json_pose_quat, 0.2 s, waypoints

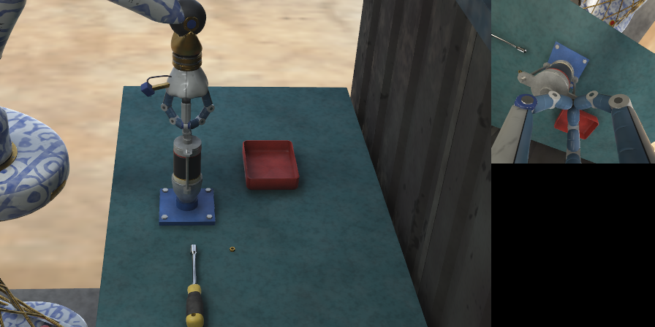R 477 165 181, 3 -5 -100, -38 93 -5, 5, tips 0 -10 132, 9 5 132, -9 6 132. Base. Camera 1089 -1169 1113, -28 77 -57, 93 36 4
{"arm": {"position": [0.477, 0.165, 0.181], "rotation": [0.008, -0.191, 0.981, -0.025], "gripper": 0.005, "thumb": [0.000, -0.010, 0.132], "index": [0.009, 0.005, 0.132], "middle": [-0.009, 0.006, 0.132]}, "base": [0.000, 0.000, 0.000]}

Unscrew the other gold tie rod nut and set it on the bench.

{"arm": {"position": [0.476, 0.164, 0.180], "rotation": [0.001, -0.426, 0.904, -0.027], "gripper": 0.000, "thumb": [0.000, -0.005, 0.129], "index": [0.001, 0.000, 0.126], "middle": [-0.003, 0.002, 0.127]}}
